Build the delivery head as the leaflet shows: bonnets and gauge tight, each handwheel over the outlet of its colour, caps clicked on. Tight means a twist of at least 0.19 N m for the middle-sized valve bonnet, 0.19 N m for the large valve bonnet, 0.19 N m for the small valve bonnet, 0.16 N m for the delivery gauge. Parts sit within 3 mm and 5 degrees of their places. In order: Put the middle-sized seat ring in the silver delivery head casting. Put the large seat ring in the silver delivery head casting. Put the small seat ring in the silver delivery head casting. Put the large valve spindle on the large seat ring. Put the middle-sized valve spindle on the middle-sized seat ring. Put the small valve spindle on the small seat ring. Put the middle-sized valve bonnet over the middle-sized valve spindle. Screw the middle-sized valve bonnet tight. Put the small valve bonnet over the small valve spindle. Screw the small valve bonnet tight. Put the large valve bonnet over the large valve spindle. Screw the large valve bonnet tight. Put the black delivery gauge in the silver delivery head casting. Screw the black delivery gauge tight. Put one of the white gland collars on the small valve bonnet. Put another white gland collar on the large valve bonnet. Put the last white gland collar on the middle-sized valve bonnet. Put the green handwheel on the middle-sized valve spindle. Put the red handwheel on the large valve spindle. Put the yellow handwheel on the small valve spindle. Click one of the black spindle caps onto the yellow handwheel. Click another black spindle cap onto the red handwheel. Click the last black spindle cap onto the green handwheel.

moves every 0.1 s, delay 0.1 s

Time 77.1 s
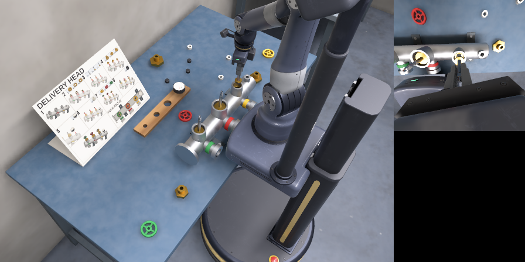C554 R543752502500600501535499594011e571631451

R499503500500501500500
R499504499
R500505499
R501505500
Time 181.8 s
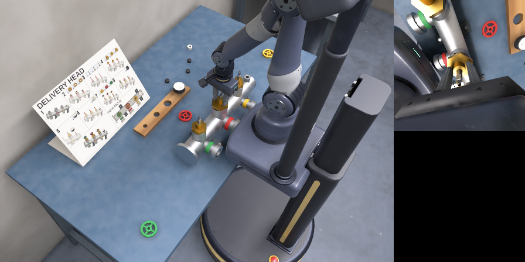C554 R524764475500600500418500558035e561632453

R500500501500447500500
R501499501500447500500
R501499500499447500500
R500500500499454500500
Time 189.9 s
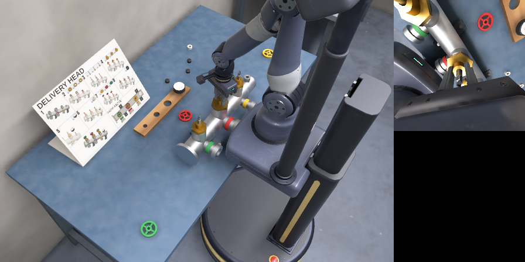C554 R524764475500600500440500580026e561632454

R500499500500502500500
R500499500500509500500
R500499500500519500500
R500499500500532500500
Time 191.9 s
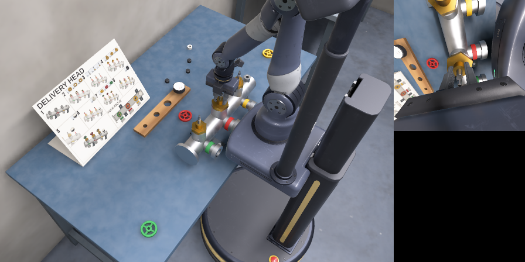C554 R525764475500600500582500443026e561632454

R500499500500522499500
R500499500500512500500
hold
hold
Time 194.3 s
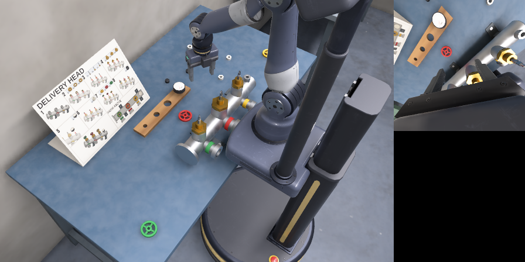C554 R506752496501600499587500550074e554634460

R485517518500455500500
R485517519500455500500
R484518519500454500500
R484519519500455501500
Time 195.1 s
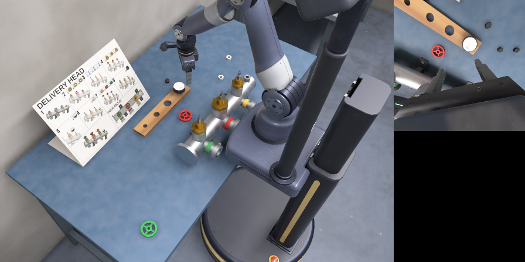C554 R491769512500600499469501595074e534646478

R485526518500461501500
R488526514500470501500
R492523509501481501500
R497518504501491500500
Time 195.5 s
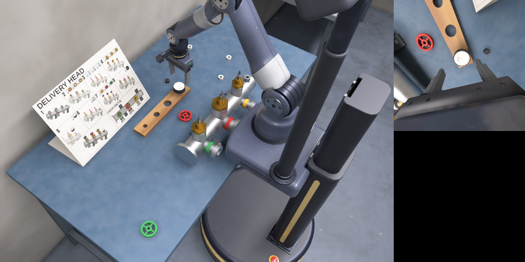C554 R484780520500600499423501564074e525656486

R500512501
R501506500500500500500
hold
hold
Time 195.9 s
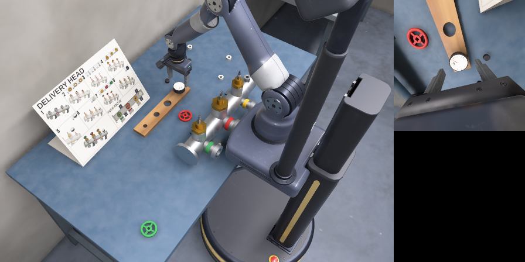C554 R483786521501600500418501557074e522660489

hold
hold
R501499499
hold
R501499499
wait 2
R502509499
R502518498
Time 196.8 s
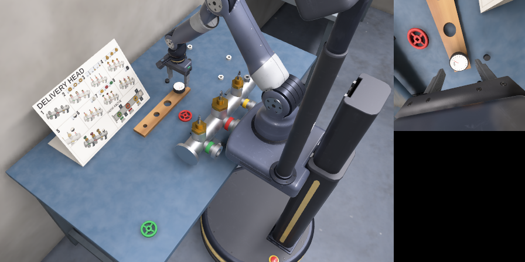C554 R483786521501600500418501558074e522661489

R502521498
R501519499500500501500
R501514500
R501510500
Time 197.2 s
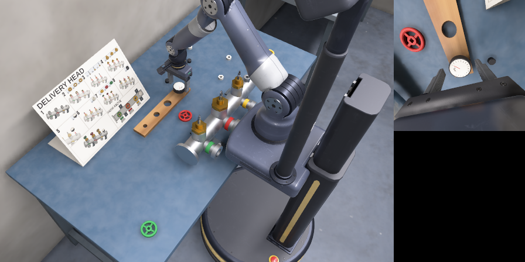C554 R483794520500600500418501558074e519665492

hold
hold
hold
R501500500500500500460
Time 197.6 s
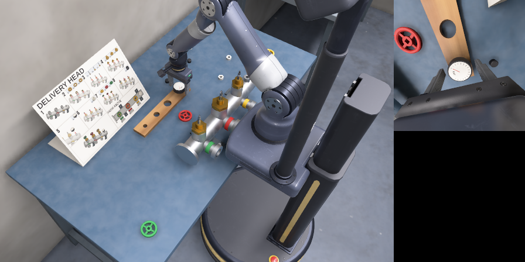C554 R483797521500600500418500558074e518667492

R501500500500500500460
R501499500500500500460
R501499499500500500460
R501499499500500500460
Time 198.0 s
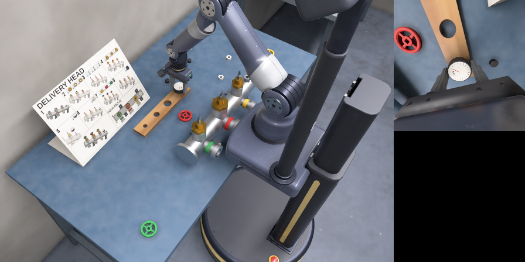C554 R483797521500600500418500558054e518667493

R500499500500500500490
R501492500500500500490
R501479500500500500490
R509468499
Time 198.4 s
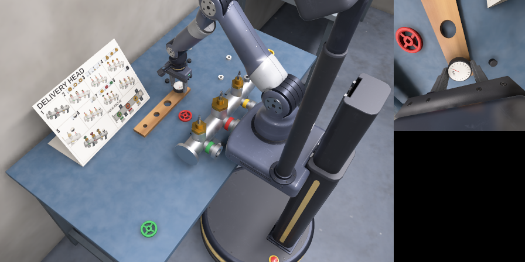C554 R483795521500600500418500558053e518666492

R522462499
R533462499
R541466499
R544471499
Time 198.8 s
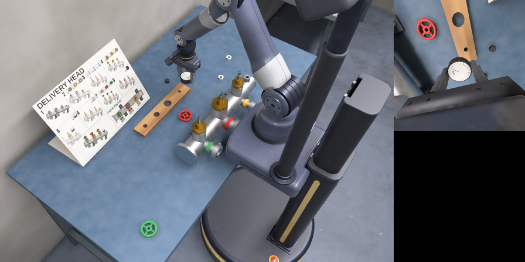C554 R494779520500600500418500558053e529654487

R546472499
R548473498
R548475498
R547475499
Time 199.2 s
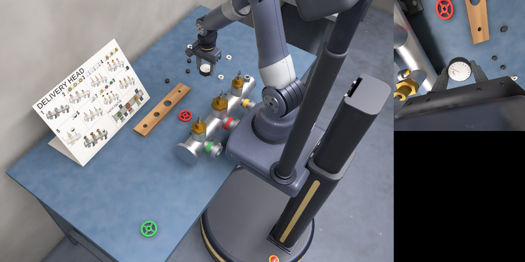C554 R514768520500600500418500558053e545643481

R547475499
R547476498
R548477499
R547479499
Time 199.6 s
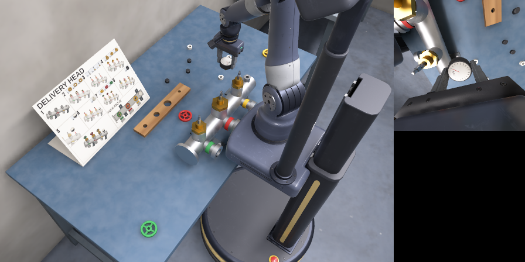C554 R534757520500600500418500558053e559636472

R544483499
R538490499
R530500500
R519508500
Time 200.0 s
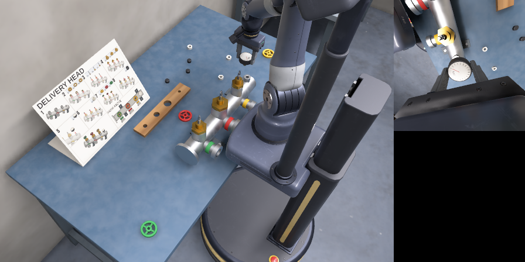C554 R552751519500600500418500558053e569633463

R509511500
R502509500
R500505501
hold
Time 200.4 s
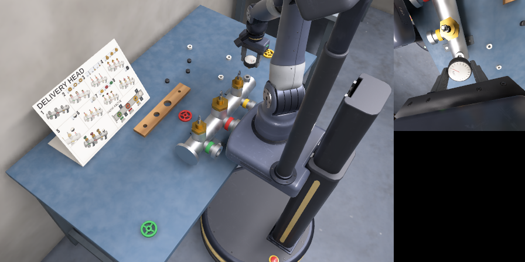C554 R556755519500600500418500558053e569633465

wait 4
R500500500
hold
hold
hold
R500501500
R500503499
R500505499
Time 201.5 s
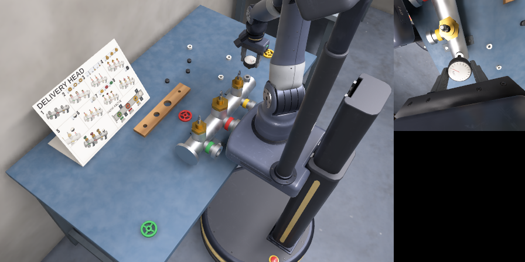C554 R556756519500600500418500558053e569634466

R500505500
R500504500
R500504500
R500505500
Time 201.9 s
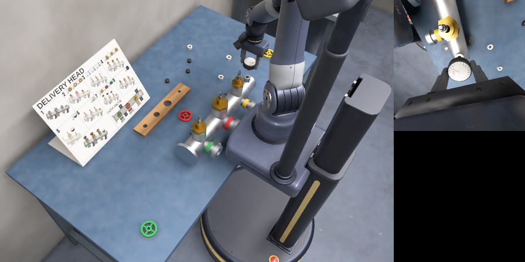C554 R556758519500600500418500558053e568634468

R500505500
R500505500
R500504500
R500505500
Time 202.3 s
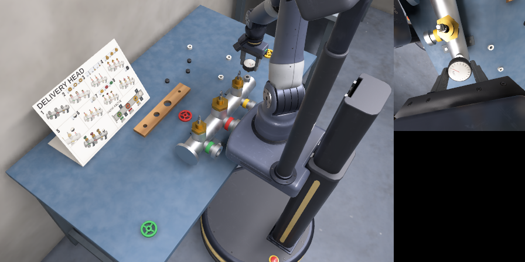C554 R556761519500600500418500558053e568635470

R500505499
R500505499
R500504500
R501504500
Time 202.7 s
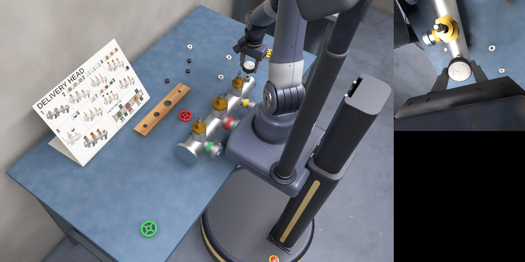C554 R556763519500600500418500558053e567635472

R501505500
R500505500
R500505500
R500504499
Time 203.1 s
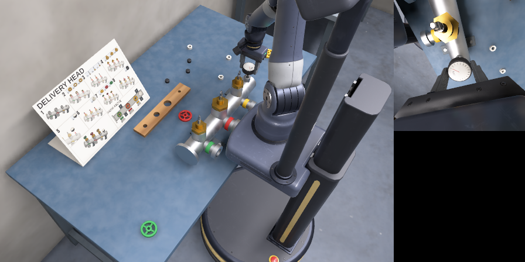C554 R556765519500600500418500558053e567636475

R500505499
R500505500
R500505500
R501504500
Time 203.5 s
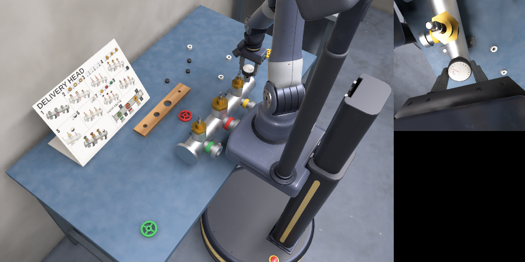C554 R556768519500600500418501558053e566637477

R501504500
R500505500
R500505499
R500503500
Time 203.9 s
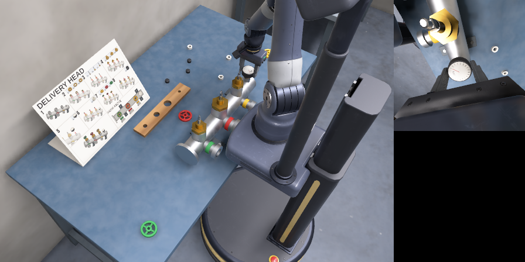C554 R556770519500600500418501558053e565638480

R500499500
hold
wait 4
R500499499500508501500
R500499499500518501500
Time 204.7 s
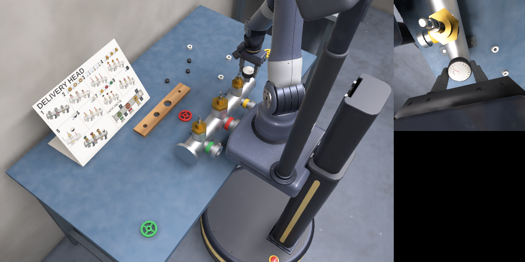C554 R556770519500600500419501559053e565638480

R499499499501532501500
R499499499501545501500
R499499499501550500500
R499499499501552500500
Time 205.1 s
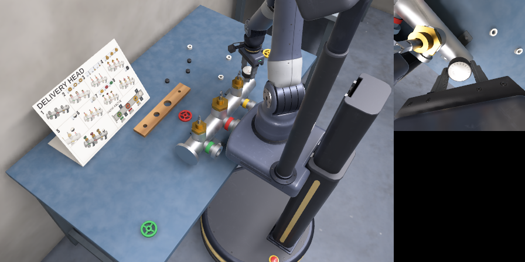C554 R556770519500600500461501592053e565638480

R499499499501552500500
R499499499501552500500
R499499499501553500500
R499499499501553500500
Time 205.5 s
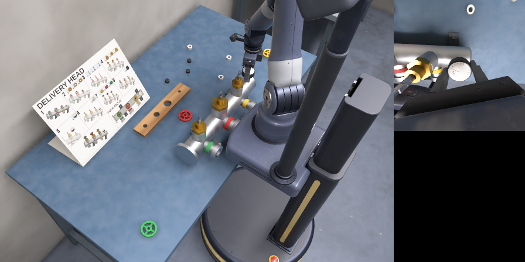C554 R556770520500600499537501593053e565638480

R499500499501552500500
R498500499501552500500
R498500499501553499500
R498500500500553499500
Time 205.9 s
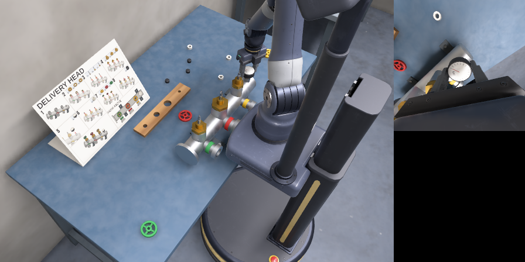C554 R556770520499600500592501540053e566638480

R498499500500553499500
R498499500500552499500
R498499500500553499500
R498499500500552499500
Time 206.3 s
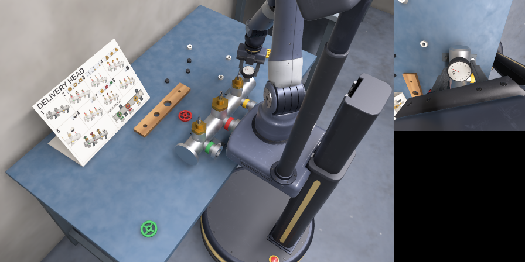C554 R556770520499600500593501463053e566638480

R498499500500552499500
R498499500500552499500
R498499500499552499500
R498499500499552500500
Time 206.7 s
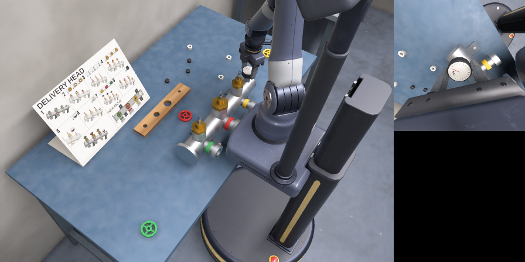C554 R556770520500600501540501408053e566638480

R499499500499552500500
R499499500499552500500
R499499500499553500500
R499499500500551500500
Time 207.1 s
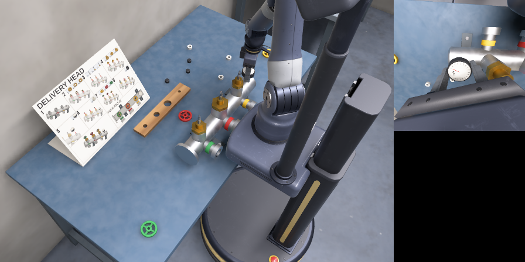C554 R556770520500600501464500407053e566638480

R499499500500542500500
R499499500500531500500
R499499501500516500500
R499499501500506500500
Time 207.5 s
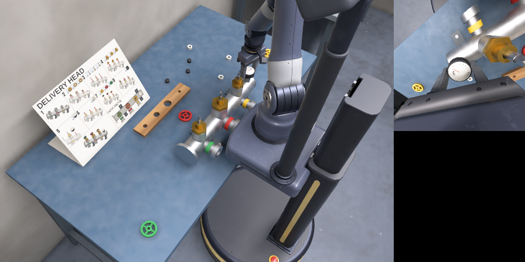C554 R556771519500600500420500440053e566638480

hold
hold
R499500501500499500514
R499500501500499500508
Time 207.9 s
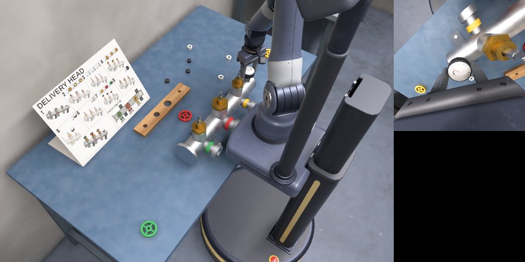C554 R556771519500600500419500442053e566638480

hold
hold
R501499500500499500500
R500499499500493500500
R499499499500483500500
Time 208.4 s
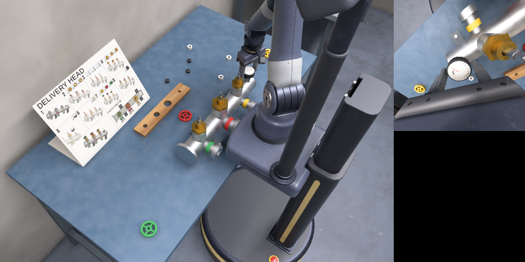C554 R556770520500600500420500441061e565638480

R499499500499468500500
R500499500499454501500
R500500500500449501500
R501500499500448500500
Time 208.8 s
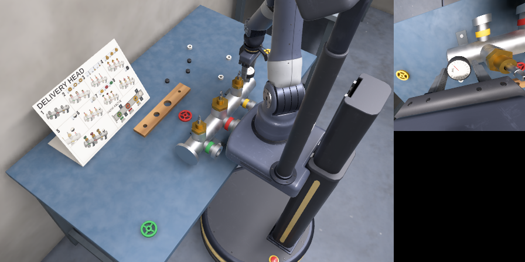C554 R556770520500600500454500411061e565638480

R500500499500448500500
R500500500500447500500
R500500500500447500500
R500500500500448500500
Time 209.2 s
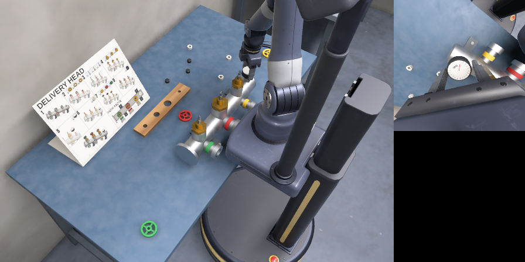C554 R556770519500600500531500405061e565638480

R500499500500448500500
R501499500500447500500
R501500500500447500500
R500500500499447500500
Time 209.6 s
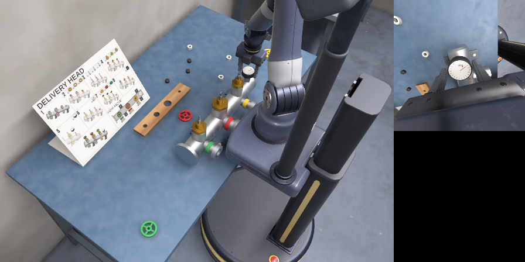C554 R556770520500600500589500455061e565638479

R500500500499447500500
R500500500500448501500
R500500499500447501500
R500499500500447500500
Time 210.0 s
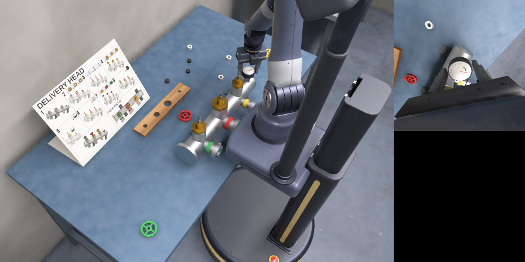C554 R556770520500600500595500532061e566638480

R500499500500448500500
R500500500500447500500
R501500500500448500500
R501500500500448500500
